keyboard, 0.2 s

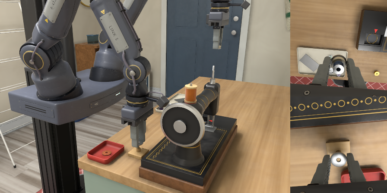R -24 383 710, 0 100 0, -49 0 -87, 29. L 273 133 992, 0 100 0, -49 0 -87, 29. Base. Camera 434, 0 32 95, 100 1 0

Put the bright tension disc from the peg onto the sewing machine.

R> d4 r37 w2 x8 L> x10
